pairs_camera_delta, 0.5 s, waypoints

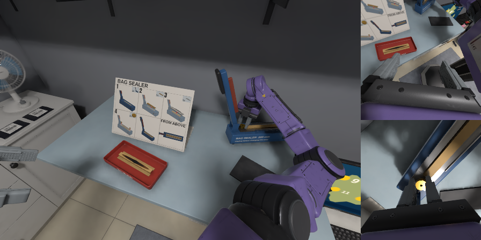R 314 20 761, 1 76 66, 79 40 -47, 24. L -315 108 311, 69 22 69, 50 54 -68, 94. Base. Camera 1452, 0 -76 -65

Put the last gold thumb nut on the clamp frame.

R: position x=+2 y=+3 z=-4 rotation rx=+0.0 ry=+40.1 rz=+34.6 grip=-10 | L: position x=+0 y=+0 z=+0 | base forward=+0 left=+0 turn_left=+0.0
